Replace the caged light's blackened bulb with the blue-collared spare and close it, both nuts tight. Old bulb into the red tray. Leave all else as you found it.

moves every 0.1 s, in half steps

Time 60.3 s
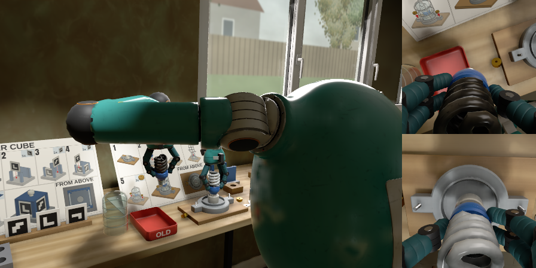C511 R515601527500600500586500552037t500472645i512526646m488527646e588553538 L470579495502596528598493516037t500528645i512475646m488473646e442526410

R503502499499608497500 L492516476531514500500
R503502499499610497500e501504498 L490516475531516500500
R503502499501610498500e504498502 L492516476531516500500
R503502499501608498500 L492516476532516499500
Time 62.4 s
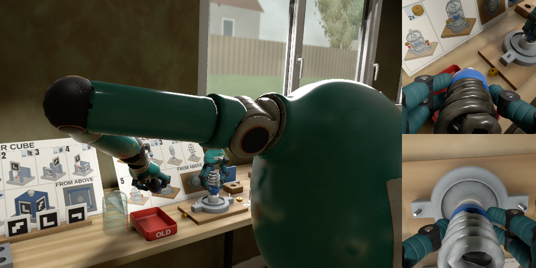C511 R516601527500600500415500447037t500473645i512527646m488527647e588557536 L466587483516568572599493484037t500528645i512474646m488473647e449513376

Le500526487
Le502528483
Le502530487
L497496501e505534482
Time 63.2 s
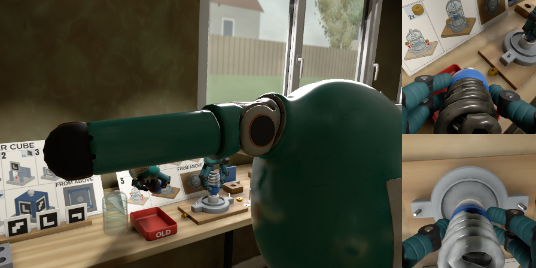C511 R516601527500600500415500447037t500473645i512527646m488527647e589557536 L467587483517568572598493484037t500528645i512474646m488473647e451530369

Le518576487
L500502500501498498500e522582487
Le525584495
Le529586501
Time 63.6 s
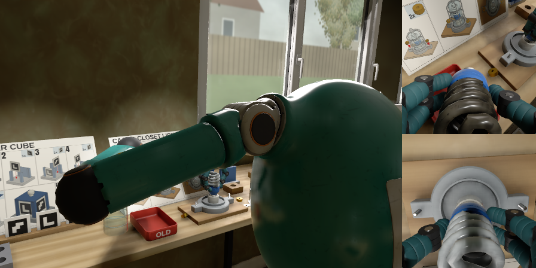C511 R516601527500600500415500447037t500473645i512527646m488527647e588557536 L466587483517567572598492485037t500528645i512474646m488473647e456548367

Le528574507
L500500500
hold
hold
hold
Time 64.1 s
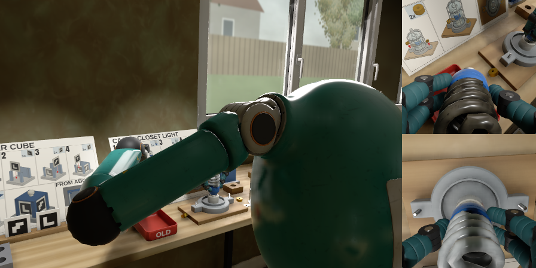C511 R516601527500600500415500447037t500473645i512527646m488527647e589557536 L466587483517567572599492485037t500528645i512474646m488473647e459557367

R498500499t500514496i500490498m500490498 L499506502502496501500
Rt500506498i500496499m500496499 L501512503504492500500
Rt500499500i500501500m500501500 L502526505507482499500
R501498498500492500500t500498500i500502500m500502500 L500536509509474500500
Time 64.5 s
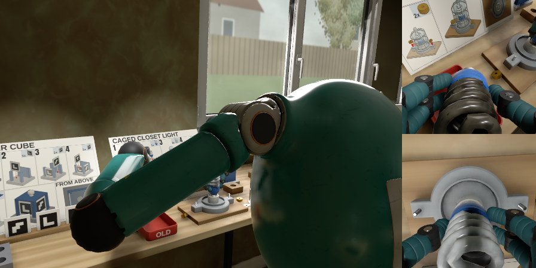C511 R515601527500600500415500447039t500471645i512527646m488527647e588557536 L466590484511565575599493491037t500528645i512474646m488473647e462561366

R500500500499456502500t500497500i500503500m500503500 L501544512512470499500e557578498
R500500500499418502500t500497500i500504500m500504500 L503546513513468500500e573592502
R499498502499400502500t500495500i500506500m500506500 L503548513513468500500e580588505
R500500500499396502500m500504500 L503548513513470500500
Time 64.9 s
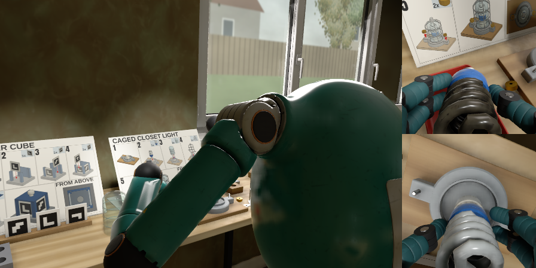C511 R515601527500600500452499412046t500468645i512531646m488531647e589554538 L466599487494557582599492514037t500528645i512474646m488473647e476579366

R499498502501396503500 L500546513509478500500
R500500500499396502500 L501546512504488500500
R500500500499396502500 L499544511
R500500500500396500500 L498540508
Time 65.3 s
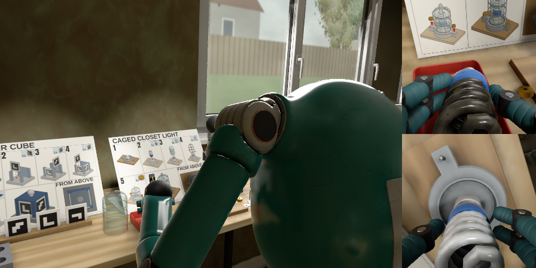C511 R515601527500600500527500404052t500465645i512534646m488534647e589549540 L466609490485553583597491524037t500528645i512474646m488473647e487588369

R500500500500394500500 L499532506
R499498502499396502500 L498524504
R500500500499396502500 L499516502
R500500500499394502500 L500512500
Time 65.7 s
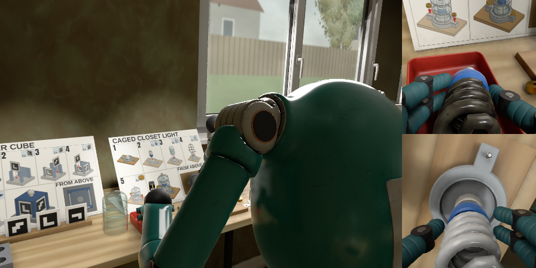C511 R515601527500600500587500451052t500465645i512534646m488534647e589544541 L465615491485553583597491524037t500528645i512474646m488473647e488589370

R500500500499394502500 L500508500
R499500502499396502500 L500506500
R500500500499396502500
R500500500499396502500
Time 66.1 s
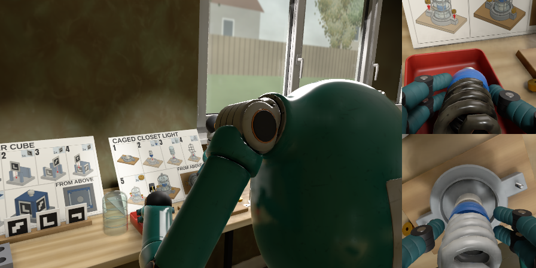C511 R515601527500600500596500527052t500465645i512534646m488534647e588541542 L465616491485553583597491524037t500528645i512474646m488473647e488589370

R500500500499396502500e499494502
R500500500499396502500
R500500500500394500500
R500498500502394501500
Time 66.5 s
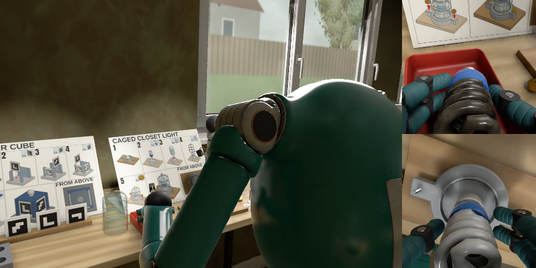C511 R515601527500600500549500587052t500465645i512534646m488534647e588539542 L465616491484553583597491524037t500528645i512474646m488473647e488589370

R500500500499396502500
R500500500499396502500
R500500500499396502500
R500500500500394500500
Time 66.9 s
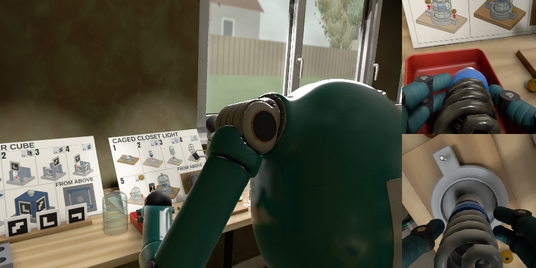C511 R515601527500600500474500596052t500465645i512534646m488534647e588536543 L465616491484553583597491524037t500528645i512474646m488473647e488589370

R500500500500396500500
R498500499499396502500
R500500500499394502500
R502500501500402500500
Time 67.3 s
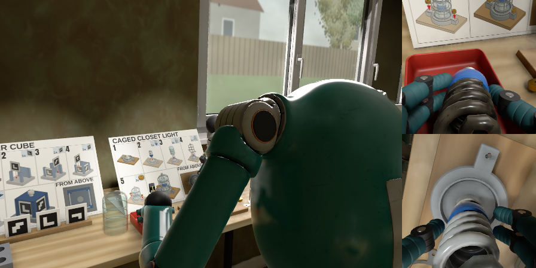C511 R515601527500600500413500550052t500465645i512534646m488534647e588534543 L465616491484553583597491524037t500528645i512474646m488473647e488589370

R500500500500438500500
hold
hold
hold
Rt500508500i500492500m500491500 Lt500491498i500506498m500507498
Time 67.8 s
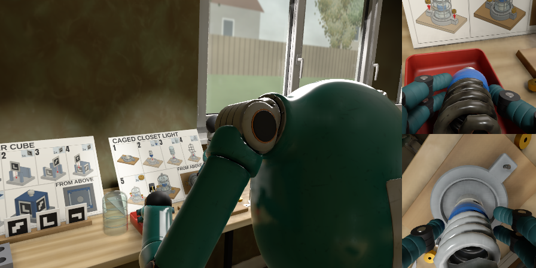C511 R515601527500600501403500525052t500465645i512534646m488534647e587533543 L465616491484553583597491524037t500528645i512474646m488473647e488589370

R499502497498500499500t500501500i500499500m500499500 L500498500t500501500i500501500m500501500
Rt500507499i500495499m500495499 L500494500t500502500i500499500m500498500
R500502500t500505500i500495500m500495500 L500490500t500503500i500497500m500497500
Rt500504500i500495500m500495500 L501482498t500503500i500496500m500496500
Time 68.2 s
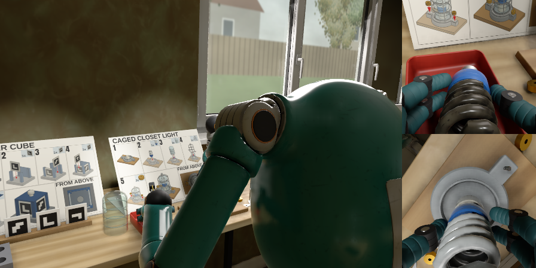C511 R515601526500600500403500524043t500469645i512530646m488529646e587534543 L465615491484553583597491524041t500530645i512473646m488472647e488589370

R499500502500508500500t500498500m500496500 L501476498t500507500i500491500m500492500
R499500502500544500500t500498500i500496500m500501500 L500468496499502502500t500515500i500484501m500484500
R500502500500582500500t500506499i500497500m500496499 L500458496499508502500t500522500i500477501m500478500
R502502501500600500500t500513497i500493498m500491497 L499446493496516503500t500522500i500477500m500478500
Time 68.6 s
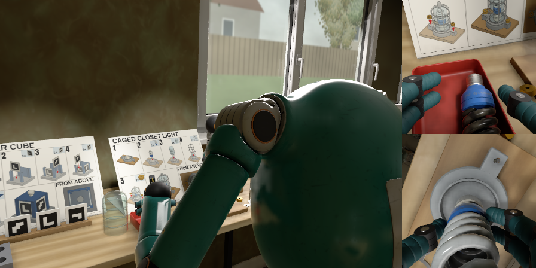C511 R515601527500600499415500553040t500469645i512526647m488527647e587534543 L465608490486554583597492521069t500544646i512458647m488457647e484586369

R502500501501604498500t500519495i500489497m500486496 L498434490493524505500
R502500501501606498500i500488496e501516498 L499426488490530506500
R500500500501606498500i500487496m500486496 L497424487490534506500
R502500501501606498500 L492430485492534507500
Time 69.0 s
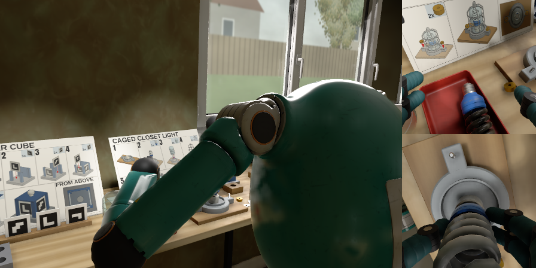C511 R515602527500600500468500595037t500472645i512525646m488527646e588537543 L466595488499558582600496504098t500558646i512443646m488443647e466568366

R502500501501604498500 L484438483495530506500
R503500499501604498500 L470456480496526503500e468424488
R503500499501604498500 L456474475497522501500e487452486
R501500498501604498500 L447486473501518498500
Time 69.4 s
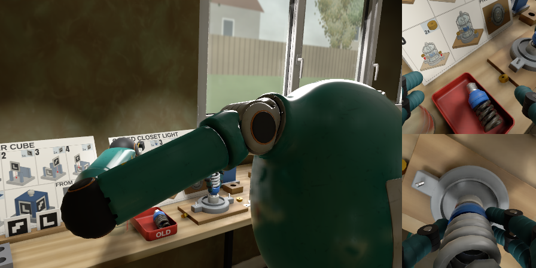C511 R515602527500600500552500585037t500472645i512525646m488526646e588539542 L460583483515562577598500481099t500559646i512443646m488443647e459551364

R501500498501606498500 L441492470503514499500
R502500496500606500500 L439496469503514499500
R502500496500606500500 L439494469503514499500
R502500496499604497500e500520496 L439494471503516499500
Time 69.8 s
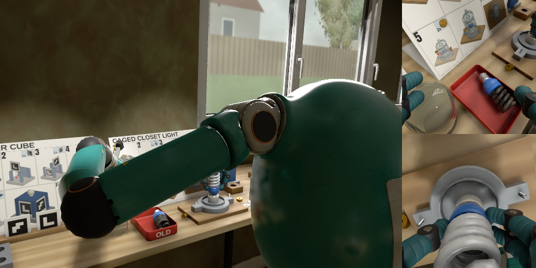C511 R515602527499600500597501523037t500472645i512525646m488526646e589542542 L447582477524560577596500471099t500559646i512443646m488443647e459552363

R502500496499604497500 L441496470503516499500
R500500496501604498500 L439496469503514499500
R500500496501604498500 L440494472502514501500
R500500496499606497500 L444496474500512500500
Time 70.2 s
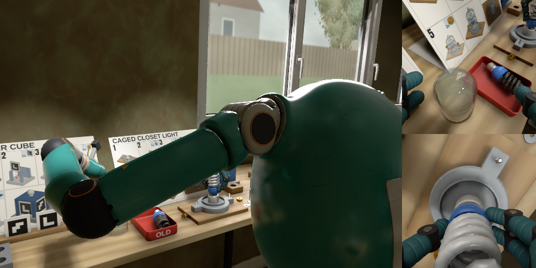C511 R515602527500600501585501448037t500472645i512525646m488526646e589545541 L433580471533558575592500460099t500559646i512443646m488443647e458554367

R500500496499604497500 L449498476500512500500
R500500496499604497500 L464498482500508500500
R499500497500604500500e499524488 L479498489500504500500
R499500497500604500500 L491500495500502500500
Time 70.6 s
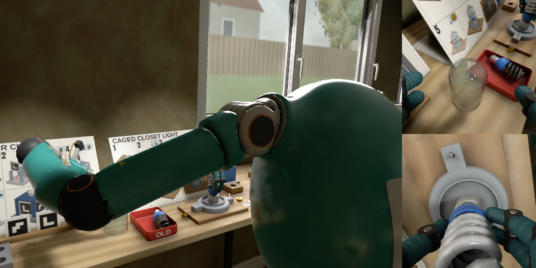C511 R516602527500600500533500406037t500472645i512525646m488526646e589549539 L426580467537558573589500455099t500559646i512443646m488443647e455553371

R499500497498606499500
R499500497499606497500 L500502500
R499500497499606497500
R496500498501606498500
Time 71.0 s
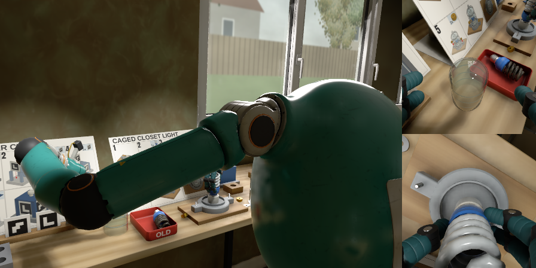C511 R516602526501600500449500414036t500472645i512523646m488527646e589554537 L425580467538557573589500454099t500559646i512443646m488443647e455553372

R496500500500600500500i500491497
R496500503500564500500
R495500504502526501500
Ri500494499m500485496
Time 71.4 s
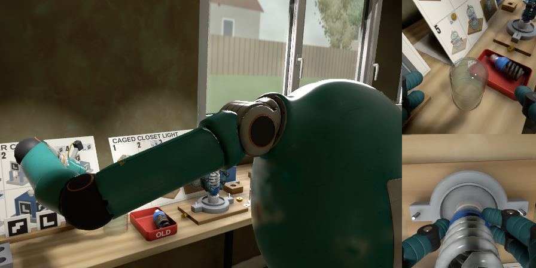C511 R516602526500600499416500446035t500472645i512521645m488527646e588557535 L425579467538557573589500454099t500559646i512443646m488443647e455553371

hold
hold
hold
L497502501
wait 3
Rt500509498i500497499m500492498 L500508504
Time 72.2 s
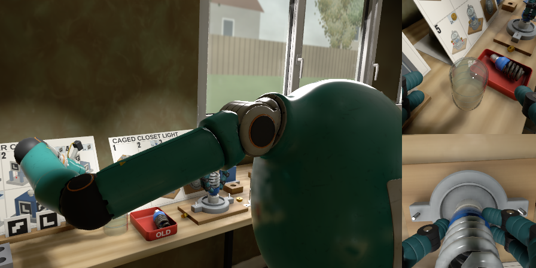C511 R516602526500600500416500446035t500472645i512522645m488527646e589557535 L425580467538557573589500454099t500559646i512443646m488443647e455553372

R496496507t500499500i500499500m500499500 L502518510
R496488507t500498500i500502500m500501500 L505530516
R496478507t500497500i500503500m500503500 L510540521
R497458505500500500500t500497500i500503500m500504500 L512544524
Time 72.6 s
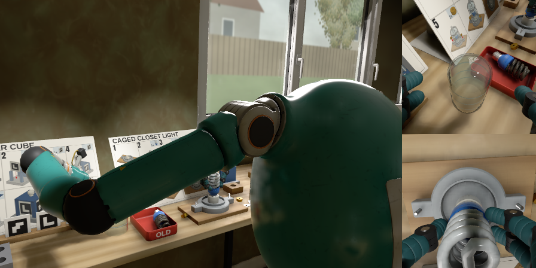C511 R515599527500600500415500447042t500468645i512526646m488529646e588556536 L426587470538557573589500454099t500559646i512443646m488443647e455556373

R499442502t500493500i500510500m500508500 L513544527
R502434501t500485500i500521500m500515500e494446521 L513542527
R504432502t500482500i500526500m500519500e501428530 L513538527
R515432510i500518500e512424533 L513534527
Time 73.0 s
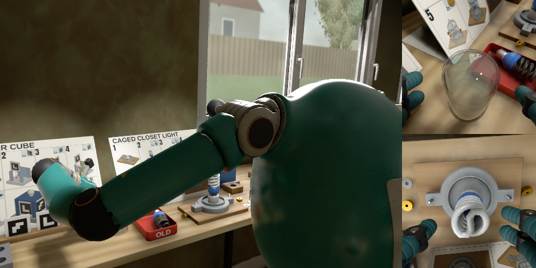C511 R516584527500600500415500447075t500453646i512546647m488544647e587545540 L429595476538557573589500454099t500559646i512443646m488443647e456561377

R531436518i500508500e529426535 L515534528
R549446527e550430539 L513534527
R556452531e559436535 L512530524
R548468525e549458523 L511524517
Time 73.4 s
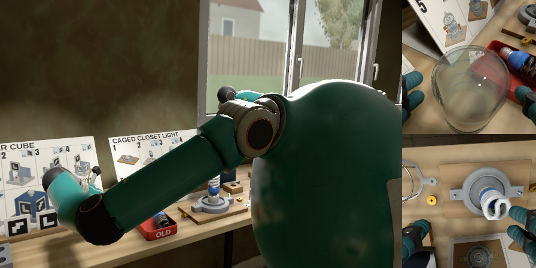C511 R527573532500600500415500447084t500449645i512550646m488550647e597530548 L432603481538557573589500454099t500559646i512443646m488443647e457566381

R530478515 L507512513
R514492507 L502506505
L499502502
hold
hold
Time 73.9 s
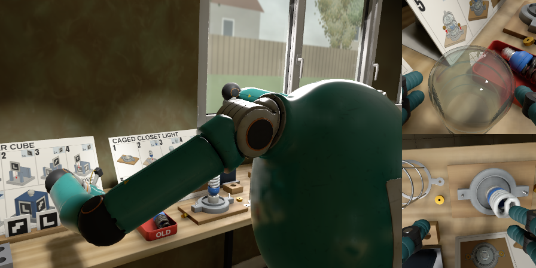C511 R530572534500600500415500447084t500449645i512550646m488550647e601528549 L433604483537557573589500454099t500559646i512443646m488443647e458567382

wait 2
L501500498
hold
L501498498
hold
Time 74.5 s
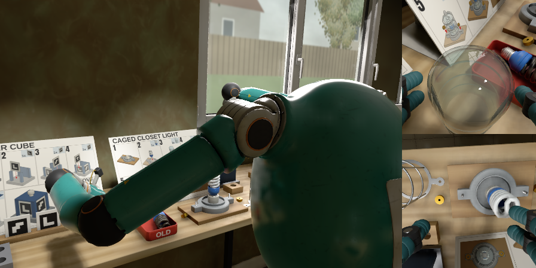C511 R529572534500600500415500447084t500449645i512550646m488550647e601528549 L433604482537557573589500454099t500559646i512443646m488443647e458566382

hold
hold
R518498509500494500500t500492500i500507500m500508500e521486506 L502502501t500489500i500509500m500507500
R538494522500486500500t500484500i500516500m500516500e545474514 Lt500486500i500513500m500511500
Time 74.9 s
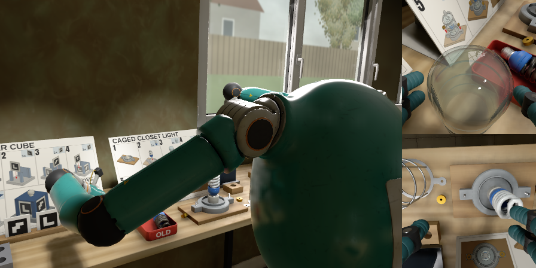C511 R532571535500600500417500444091t500445646i512553647m488553647e602527550 L433604482537557573589500454091t500554646i512446646m488446647e458566382

R565490535500478500500t500482500i500518500m500518500e571476516 Li500513500m500511500
R584490543499472502500 Li500513500m500511500
R590486548499470502500 Lt500508500i500501500m500499500
R588490547500470500500t500498500 Lt500503500i500503500m500501500
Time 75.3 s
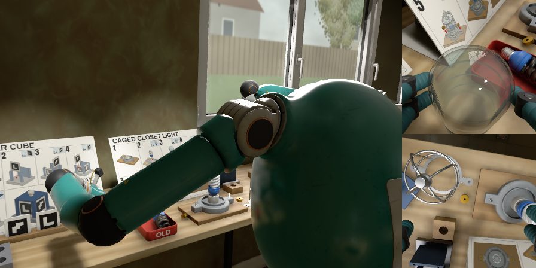C511 R550569544500600500430500428122t500430646i512569647m488569647e621523552 L433604482537557573589500454079t500550646i512455646m488454647e458566382

R571492536500476500500 Lt500496500i500505500m500504500
R548494525500476500500 Lt500490500i500509500m500508500
R522496514501446498500 L500496500
R506498505500414500500 L500486500t500488499i500514499m500511499
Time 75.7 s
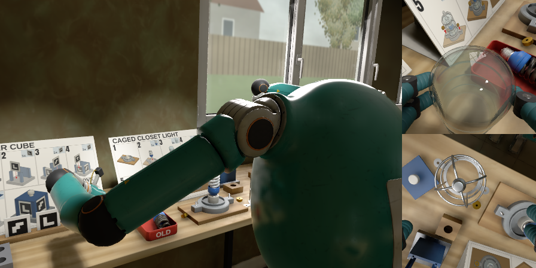C511 R559568548500600500458500409123t500429646i512569647m488569647e632521552 L433603482538557573589500454075t500548646i512457647m488457647e458566382

R500500500500398500500 L498462499
R500500500500394500500 L500436500t500487499
R501500498500392500500 L502414501
R500502500501392503500 L504402505
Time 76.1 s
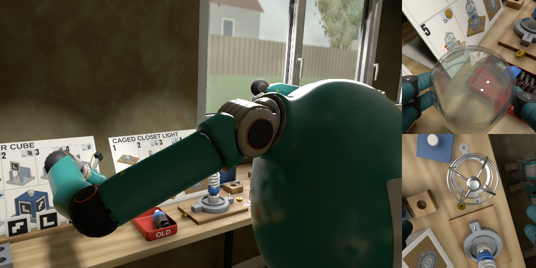C511 R559568548501600500526500403123t500429646i512569647m488569647e632522552 L433591482537558573589500454074t500548645i512457647m488458647e455561380

R500500500501394503500 L524412515
R500500500499394502500 L547430526
R500500500499392502500 L569452537
R500500500499392502500 L585464546
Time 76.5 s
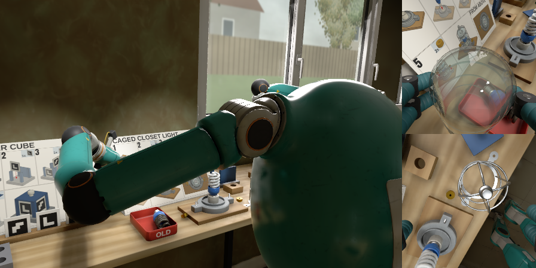C511 R559568548500600500592500460123t500429646i512569647m488569647e632523552 L445575489537558572589500454074t500548645i512457647m488458647e453554379

R500500500502394501500 L593470547
R500500500502394501500 L593470550
R502500501499394502500 L593470550
R502500501499394502500 L593470550
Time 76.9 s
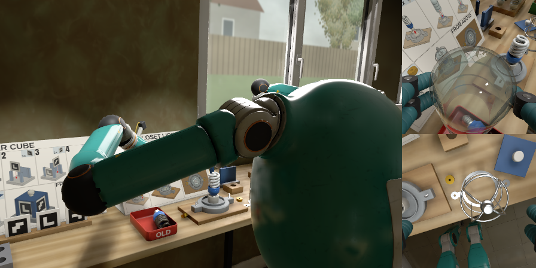C511 R559568549500600500593500538123t500429646i512569647m488569647e632523552 L466569499537558572589500454074t500548645i512457647m488458647e450552384

R500500500499392502500 L593470550
R501502498501400503500e502496501 L593472550
R502502496503436504500 L593472550
R505504496501470507500 L594472548
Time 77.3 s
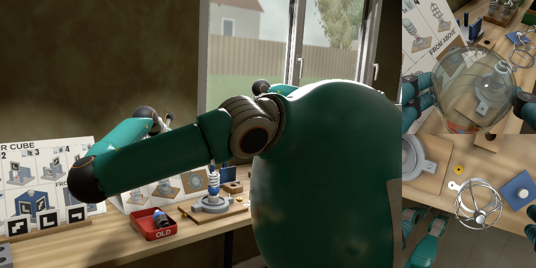C511 R559568548498600501556500583123t500429646i512569647m488569647e633523552 L486564510538558572589500454074t500548645i512457647m488458647e447552396

R507506495502484514500 L596472549
R513512496503484520500 L596478549
R517512497505480525500 L594486548
R520514501504478527500e573518481 L589498546
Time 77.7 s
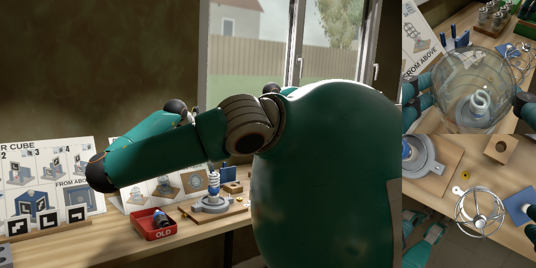C511 R561571547483598502543506590123t500429646i512569647m488569647e643525550 L507560520538558572589500454074t500548645i512457647m488458647e448555417

R521512502504476527500e574518477 L569516536
R522512505506476528500 L546536524
R521512504506478528500 L521556511
R521510504506478528500 L506566501502500501500
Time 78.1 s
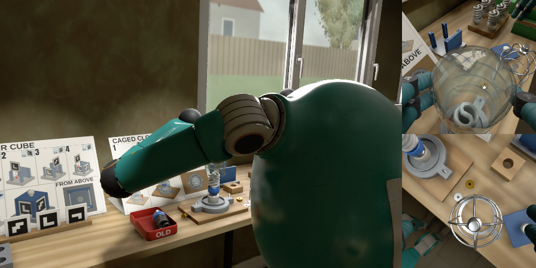C511 R565573548463593501525508596123t500429646i512569647m488569647e659527544 L515569524538558573589500454074t500548645i512457647m488458647e453562426

R522512505506476528500 L499572497
R522512505506476528500 L498572499e521540472
R522512505504476527500 L500568500
R521512506504476527500 L500562500
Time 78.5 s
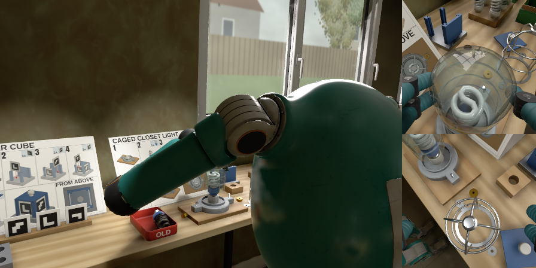C511 R569575548446584496505508600123t500429646i512569647m488569647e673525535 L515584524537557573589500454074t500548645i512457647m488458647e457570420

R521514506504476527500 L498548499
R520512506506478528500 L498530499
R520512506507480526500 L501512498
R518510505505480521500
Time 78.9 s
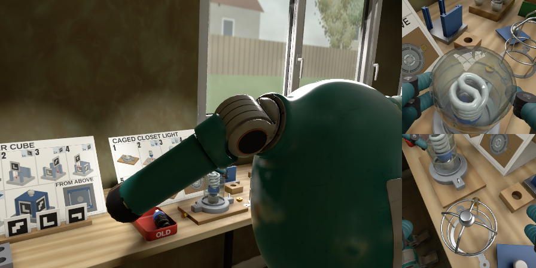C511 R573578549432572490488503599123t500429646i512569647m488569647e681524528 L515590524537557573589500454074t500548645i512457647m488458647e459573418

R512508504503486515500
R507506504502492510500
R504502502502496505500
hold
